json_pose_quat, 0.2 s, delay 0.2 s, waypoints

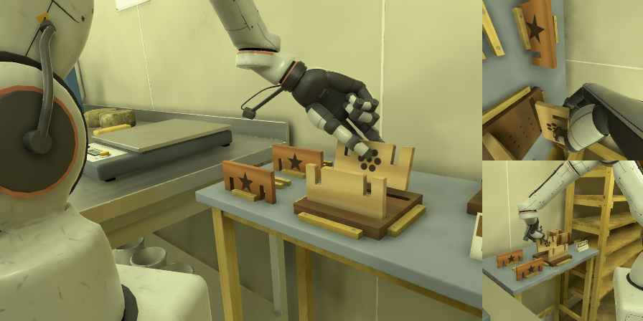R 588 -270 101, -50 -64 -59, 86 -45 -24, 8, tips 21 49 176, 34 79 178, 9 78 177, -14 61 80, -31 59 72. Base. Camera -116 -270 294, 90 34 -28, 33 -94 -9
{"arm": {"position": [0.588, -0.270, 0.101], "rotation": [0.134, 0.731, 0.509, -0.433], "gripper": 0.008, "thumb": [0.021, 0.049, 0.176], "index": [0.034, 0.079, 0.178], "middle": [0.009, 0.078, 0.177], "ring": [-0.014, 0.061, 0.080], "little": [-0.031, 0.059, 0.072]}, "base": [0.000, 0.000, 0.000]}

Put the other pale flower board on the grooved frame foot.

{"arm": {"position": [0.594, -0.275, 0.089], "rotation": [0.122, 0.720, 0.530, -0.431], "gripper": 0.000, "thumb": [0.021, 0.055, 0.174], "index": [0.033, 0.076, 0.177], "middle": [0.009, 0.075, 0.176], "ring": [-0.015, 0.060, 0.080], "little": [-0.030, 0.059, 0.072]}}
